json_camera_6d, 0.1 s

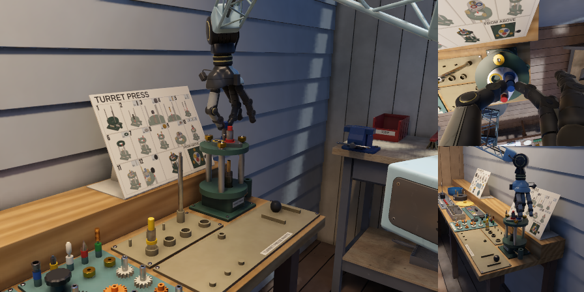R 20 -77 1205, 5 95 30, 72 -24 65, 13, tips 0 -20 175, 30 96 176, 0 17 178, -30 94 176. Camera 488, 2 -97 -24
{"arm": {"position": [0.020, -0.077, 1.205], "rotation": [-0.687, -0.186, 0.702, 0.725, -0.235, 0.647], "gripper": 0.013, "thumb": [0.000, -0.020, 0.175], "index": [0.030, 0.096, 0.176], "middle": [0.000, 0.017, 0.178], "ring": [-0.030, 0.094, 0.176]}}

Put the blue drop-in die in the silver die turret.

{"arm": {"position": [0.020, -0.082, 1.204], "rotation": [-0.687, -0.186, 0.702, 0.725, -0.235, 0.648], "gripper": 0.015, "thumb": [0.000, -0.023, 0.175], "index": [0.030, 0.097, 0.176], "middle": [0.000, 0.019, 0.178], "ring": [-0.030, 0.095, 0.176]}}
